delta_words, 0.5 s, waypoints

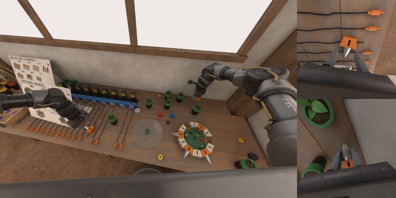R 380 620 545, 3 98 17, 37 -17 91, 29. L -432 641 297, 0 100 0, -41 0 -91, 50. Base. Head -3 50. Camera 1521, 0 77 64, 100 0 0

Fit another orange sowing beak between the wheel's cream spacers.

R right 2 up 69 near 23 tipnear 4 ccw 34 tipright 4 close 2 L right 0 B500500500 E500500
